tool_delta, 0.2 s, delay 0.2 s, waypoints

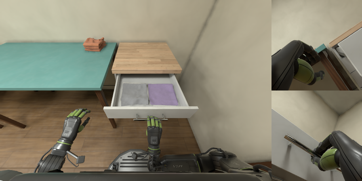R 81 510 241, 1 14 99, 0 -99 14, 0, tips 14 38 124, 20 47 124, 5 47 122, -13 47 122, -29 53 110. L -270 471 238, 15 54 83, -10 84 -53, 29, tips 15 -25 124, 21 -69 125, 4 -68 125, -12 -69 122, -27 -71 109. Base. Head 0 48. Camera 1210, 0 74 67, 100 0 0

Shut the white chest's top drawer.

R501507536500501500500t505531485i499485493m500499499r500500500l502496498 L500500500500500500499t500500500r500501500l500500500 B500499500
